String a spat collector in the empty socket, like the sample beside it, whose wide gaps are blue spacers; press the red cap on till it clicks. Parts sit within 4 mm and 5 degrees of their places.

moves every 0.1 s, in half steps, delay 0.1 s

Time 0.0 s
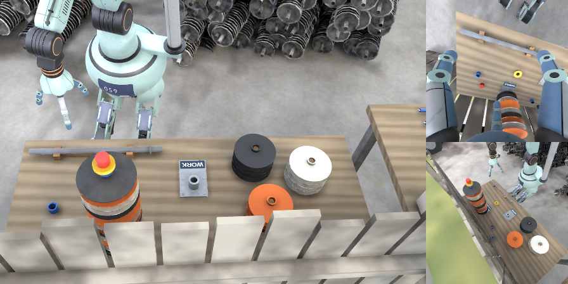C554 R394761469499600500598501482142t500418647i571541647m429541647e415661545

hold
B500501500
B500503501
B500507503
B500510504
B500514505
B499517506
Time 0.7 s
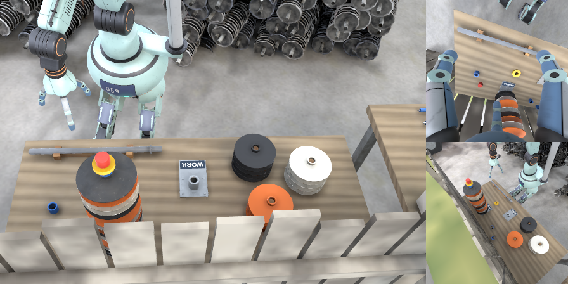C554 R397761469499600500599501483142t500418647i571541647m429541647e417661544

B499520507
B499522508
B500525509
B500527510
B499530511
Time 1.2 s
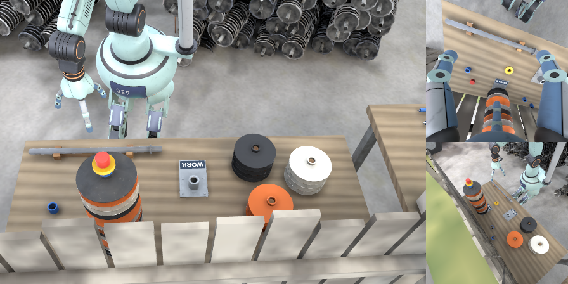C554 R411761467499600500599501486142t500418647i571541647m429541647e429661543

B499532512
B499534512
B499535512
B499536513
B499537514
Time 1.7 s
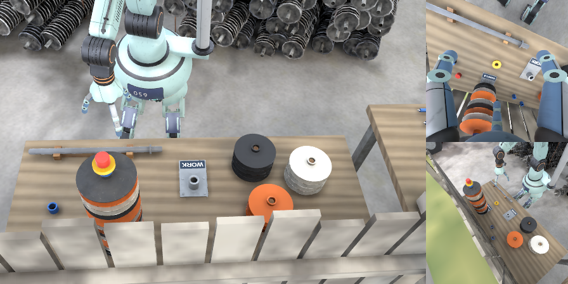C554 R433761464499600500600501490142t500418647i571541647m429541647e447661541

B499538514
B498538514
B498539514
B499539514
B499538514
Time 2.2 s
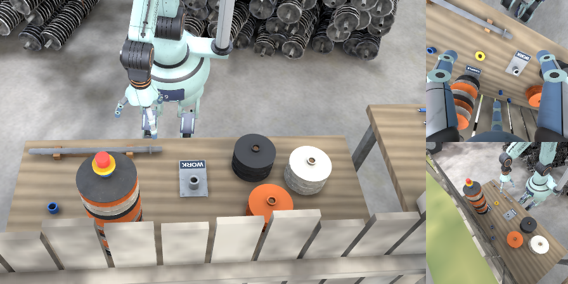C554 R459761462499600500600501496142t500418647i571541647m429541647e469661540

B499537514
B499536513
B499535512
B499533512
B499531512
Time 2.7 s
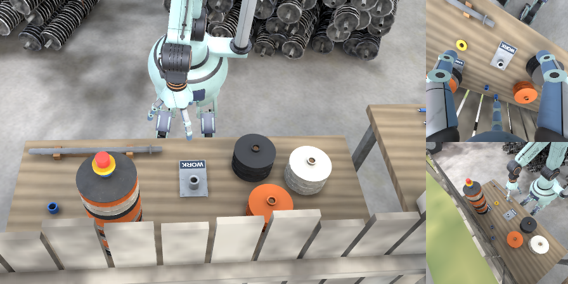C554 R484761462499600500600501501142t500418647i571541647m429541647e490661540

B499529511
B499527510
B499525509
B500522508
B500519507
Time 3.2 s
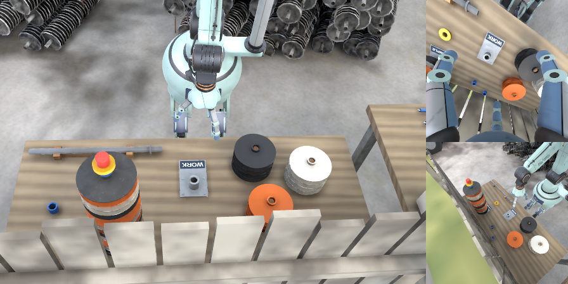C554 R504761463499600500600501505142t500418647i571541647m429541647e506661541

B500515505
B500512504
B500509503
B500506502
hold
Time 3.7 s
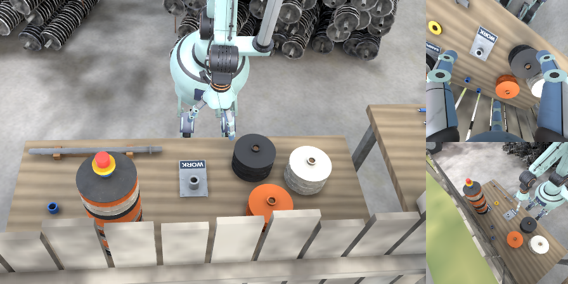C554 R513761463499600500600501507142t500418647i571541647m429541647e515661541

hold
hold
hold
hold
R477510503500510500500t500509500i492495500m508495500
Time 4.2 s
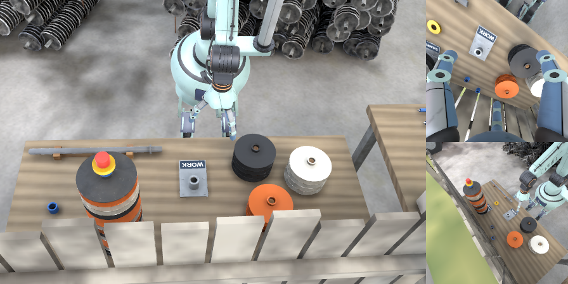C554 R514761463499600500600501507142t500418647i571541647m429541647e515661541

R452524505500522500500t500512500i490494500m510494500
R431534506500530500500t500511500i491495500m509495500
R418542508500534500500t500508499i491495499m509495499
R414544509500536500500t500506500i491495500m509495500
R411546510500538502500t500505500i491495500m509495500
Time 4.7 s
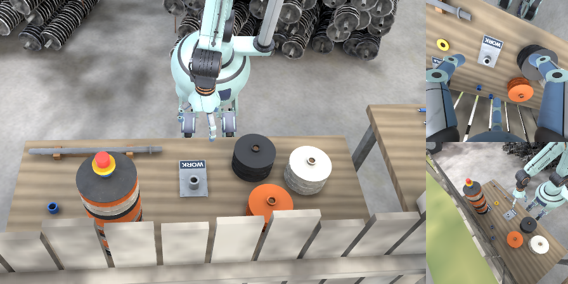C554 R500768465500600500599500486119t500432647i559534647m441534647e514662538

R414544509500536502500t500506500i490494500m510494500
R416544509500536502500t500507500i490494500m510494500
R414544509500536502500t500508500i490494500m510494500
R414544509500536502500t500508500i496498500m504498500
R414546509500538502500t500508500i496498500m504498500
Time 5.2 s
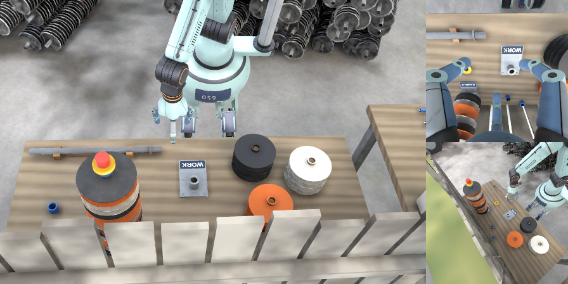C554 R476781467500600500588500453089t500443647i544525647m456525647e507666529

R414546509500536502500t500508500i497498500m503498500
R411544510500536502500t500498500i498499500m502499500
R409544510500536500500t500505499i489494498m511494498
R409546510500536500500t500505500i499500500m501500500
R409546510500536502500t500507499i494496499m506496499
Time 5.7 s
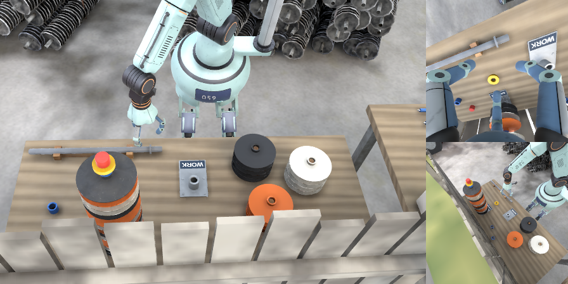C554 R452793470501600500567500426075t500450647i538522647m462522647e494673519

R409546512500536502500t500502500i504502500m496502500
R407546511500536502500
R407544511500536502500
R409544512500538502500
R413544511500536502500
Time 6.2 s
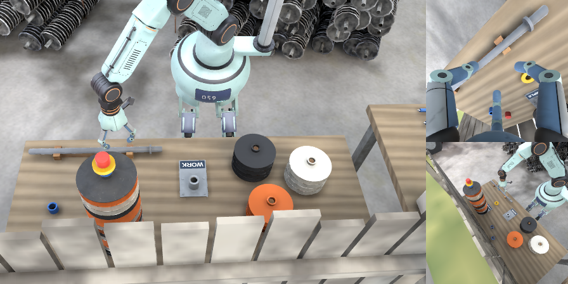C554 R427806473500600500538500407072t500455646i538522646m462522646e476684513

R420542510500534502500
R441532507500528500500
R466520504500520500500
R485508503500510502500
R494504501500504502500
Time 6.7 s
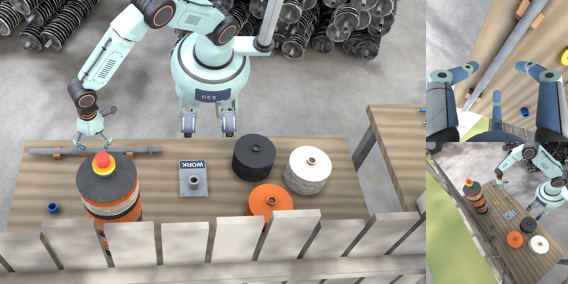C554 R408815476501600500510500400073t500455646i538522646m461522646e463695511

R498502500500502502500
hold
hold
R500516500
R500532500
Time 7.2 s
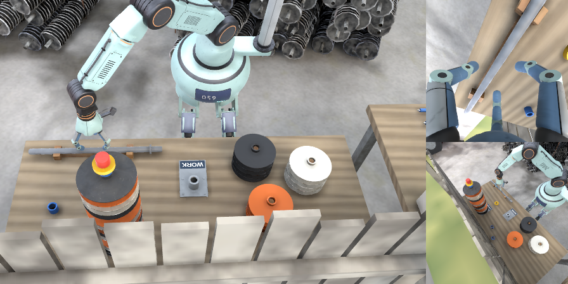C554 R408816476500600500507500400073t500455646i538522646m461522646e463696511

R500538502
R498538501
R500536502
R500532502
R500518500
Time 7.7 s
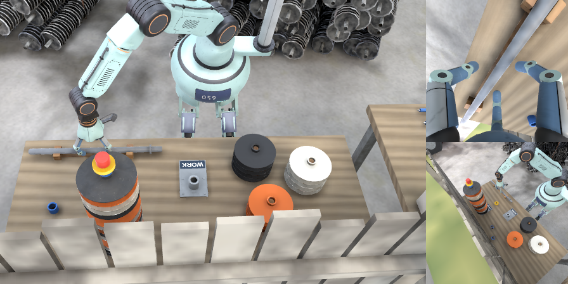C554 R407826476500600500508500400073t500455646i538522646m461522646e460701508

hold
R500500500
hold
Rt500510501i491495501m509495501
Rt500507504
Rt500510502i491495500m509495500
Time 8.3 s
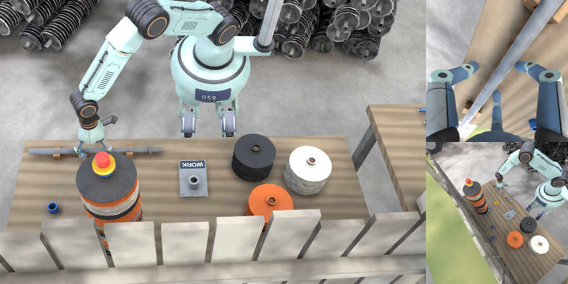C554 R407828476500600500508500400069t500458647i537521646m463521646e459703508

Rt500513501
Rt500516499
Rt500516498i498499500
Rt500517496i497498500m502498500
Rt500517495i496497500m503498500
